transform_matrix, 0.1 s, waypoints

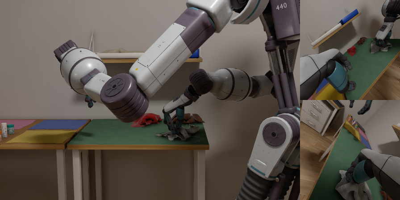R 448 -11 801, 12 -18 -98, 90 43 3, 0, tips 20 49 155, 31 59 154, 6 63 156. L 630 285 948, 7 -16 -98, -38 91 -18, 44, tips 21 -26 153, 30 -91 155, 6 -90 154. Base. Camera -784 1398 1202, 69 -71 -14, -72 -70 -1
right matrix: -0.414 0.903 0.118 0.448 0.885 0.429 -0.181 -0.011 -0.214 0.030 -0.976 0.801; gripper: 0.000; thumb: 0.020 0.049 0.155; index: 0.031 0.059 0.154; middle: 0.006 0.063 0.156
left matrix: -0.922 -0.381 0.074 0.630 -0.388 0.908 -0.161 0.285 -0.006 -0.178 -0.984 0.948; gripper: 0.044; thumb: 0.021 -0.026 0.153; index: 0.030 -0.091 0.155; middle: 0.006 -0.090 0.154
base: 0.000 0.000 0.000

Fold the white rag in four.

right matrix: -0.422 0.898 0.122 0.450 0.880 0.438 -0.182 -0.010 -0.217 0.031 -0.976 0.825; thumb: 0.022 0.062 0.151; index: 0.030 0.056 0.153; middle: 0.007 0.058 0.153
left matrix: -0.921 -0.382 0.071 0.630 -0.389 0.908 -0.158 0.285 -0.004 -0.173 -0.985 0.948; thumb: 0.022 -0.026 0.153; index: 0.030 -0.091 0.154; middle: 0.006 -0.089 0.154
base: 0.000 0.000 0.001
